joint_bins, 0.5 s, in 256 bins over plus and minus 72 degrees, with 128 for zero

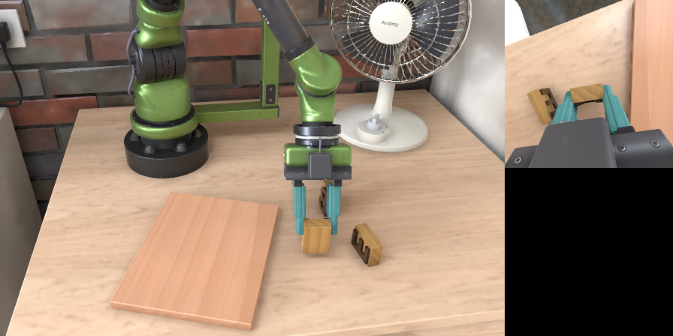R joints -19 23 30 125 -73 40 96, 328 225 62, 42 -5 -90, -15 -99 -2, 39. Camera 866 42 538, -82 13 -56, 15 99 1

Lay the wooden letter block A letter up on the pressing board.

188 135 157 112 197 154 33 78
